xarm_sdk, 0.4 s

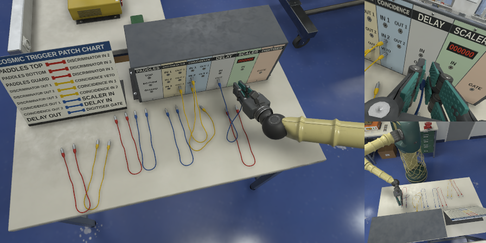R 835 -615 164, 89 -31 -34, -33 -94 0, 11. Camera 594 -68 989, 31 -31 -90, -67 -74 2
arm.set_servo_cartesian([834.7, -614.6, 164.3, 179.9, -70.0, -19.1])
arm.set_gripper_position(81)

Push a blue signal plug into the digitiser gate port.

arm.set_servo_cartesian([800.1, -703.4, 125.8, 180.5, -70.0, -27.4])
arm.set_gripper_position(0)
